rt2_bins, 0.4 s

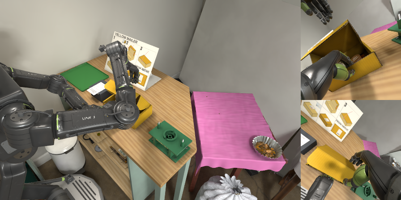R 537 -113 263, -20 -2 -98, 97 10 -20, 60, tips 15 9 125, 21 84 125, 4 85 125, -12 86 122, -26 83 111. L 478 -107 62, 42 -3 -91, -90 -10 -42, 0, tips 15 -41 124, 23 -54 125, 6 -54 125, -10 -41 57, -22 -42 51. Base. Camera 20 -778 883, 54 52 -67, 69 -72 0

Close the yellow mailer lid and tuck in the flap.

0 109 131 120 125 139 109 94 128 128 128 128 128 128 128 128 128 128 128 128 128 128 128 104 129 128 128 128 110 254 129 128 129 128 128 128 128 128 128 128 128 128 128 128 128 128 128 128
